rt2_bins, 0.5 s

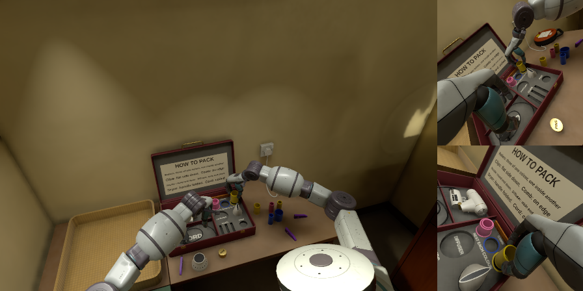R 934 -9 112, -1 0 -100, 83 55 -1, 40, tips 21 27 153, 30 87 154, 6 87 155. L 702 208 226, 0 0 -100, -91 41 0, 47, tips 21 -24 154, 30 -91 155, 6 -92 154. Base. Camera -149 355 1249, 80 -21 -57, -27 -96 -3

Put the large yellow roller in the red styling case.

0 128 127 127 128 128 128 201 129 128 128 128 128 128 128 128 128 128 128 128 128 128 128 154 128 128 128 128 128 128 128 128 128 128 128 128
